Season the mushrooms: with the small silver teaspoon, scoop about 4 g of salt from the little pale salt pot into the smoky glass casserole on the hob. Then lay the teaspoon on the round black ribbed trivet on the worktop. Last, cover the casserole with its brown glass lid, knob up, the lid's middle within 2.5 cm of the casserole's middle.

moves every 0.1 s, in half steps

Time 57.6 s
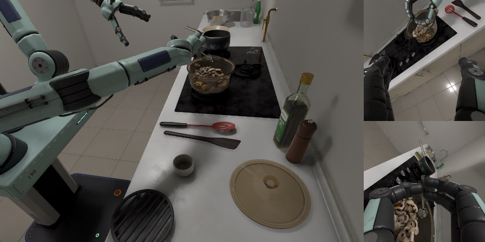C540 R512590488525526593564424504000t500487659i515509660m485509660e427570365 L440572511573567486448541425152t500592677i515409678m485409678e309504492

hold
hold
hold
hold
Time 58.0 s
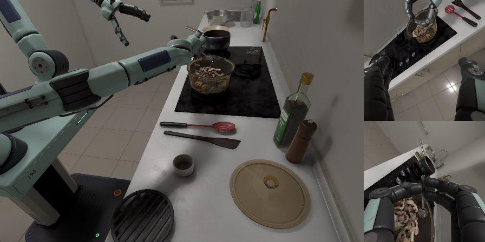C540 R512590488525526593564424504000t500487659i515509660m485509660e427570365 L440572511573567486448541425152t500592677i515409678m485409678e309504492

hold
hold
hold
hold
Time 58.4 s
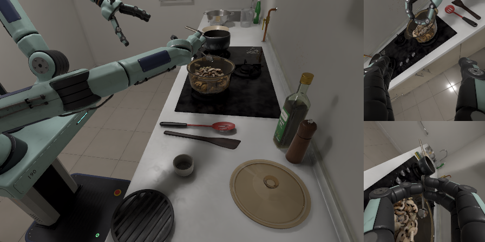C540 R512590488525526593564424504000t500487659i515509660m485509660e427570365 L440572511573567486448541425152t500592677i515409678m485409678e309504492

hold
hold
hold
hold
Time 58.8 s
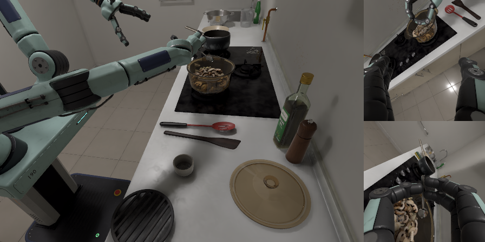C540 R512590488525526593564424504000t500487659i515509660m485509660e427570365 L440572511573567486448541425152t500592677i515409678m485409678e309504492

hold
hold
hold
hold
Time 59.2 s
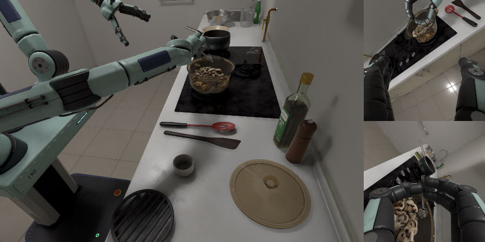C540 R512590488525526593564424504000t500487659i515509660m485509660e427570365 L440572511573567486448541425152t500592677i515409678m485409678e309504492

hold
hold
hold
hold
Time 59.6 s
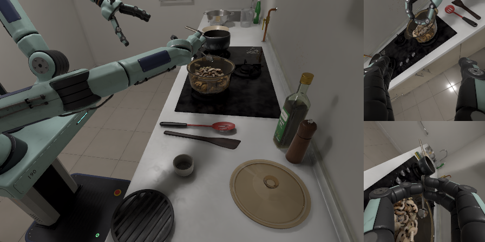C540 R512590488525526593564424504000t500487659i515509660m485509660e427570365 L440572511573567486448541425152t500592677i515409678m485409678e309504492

hold
hold
hold
hold
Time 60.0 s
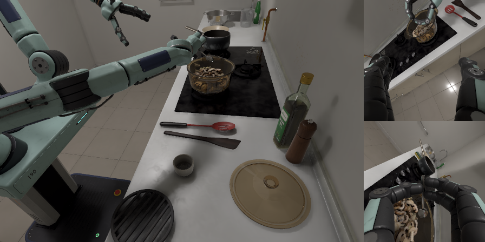C540 R512590488525526593564424504000t500487659i515509660m485509660e427570365 L440572511573567486448541425152t500592677i515409678m485409678e309504492

hold
hold
hold
hold
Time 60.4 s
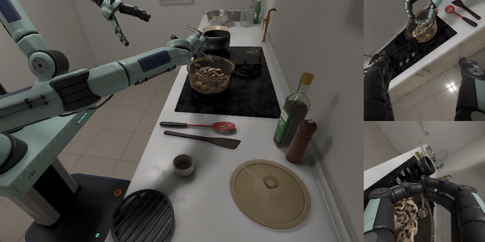C540 R512590488525526593564424504000t500487659i515509660m485509660e427570365 L440572511573567486448541425152t500592677i515409678m485409678e309504492

hold
hold
hold
hold
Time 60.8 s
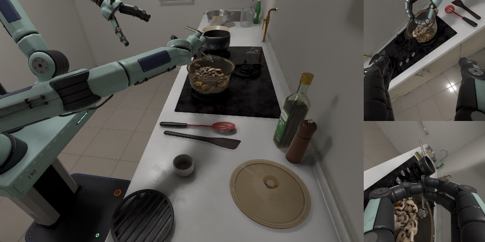C540 R512590488525526593564424504000t500487659i515509660m485509660e427570365 L440572511573567486448541425152t500592677i515409678m485409678e309504492

hold
hold
hold
hold
